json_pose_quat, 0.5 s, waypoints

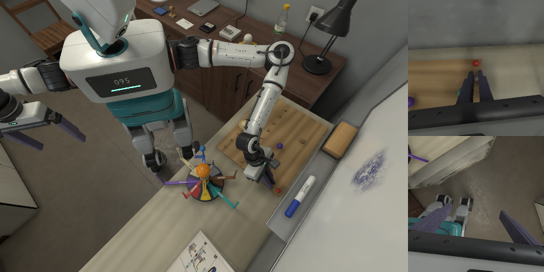R 283 -233 275, 0 0 -100, 0 -100 0, 128. L 508 464 28, 41 38 -83, 68 -73 0, 12. Base. Camera 636 200 785, -47 5 -88, 19 98 -5
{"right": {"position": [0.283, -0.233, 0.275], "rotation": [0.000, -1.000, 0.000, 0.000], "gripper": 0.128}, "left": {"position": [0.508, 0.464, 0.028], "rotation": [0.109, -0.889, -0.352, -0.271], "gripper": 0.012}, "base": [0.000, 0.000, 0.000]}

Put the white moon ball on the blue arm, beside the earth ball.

{"right": {"position": [0.283, -0.234, 0.275]}, "left": {"position": [0.447, 0.374, 0.145], "rotation": [0.128, -0.857, -0.424, -0.263], "gripper": 0.000}}
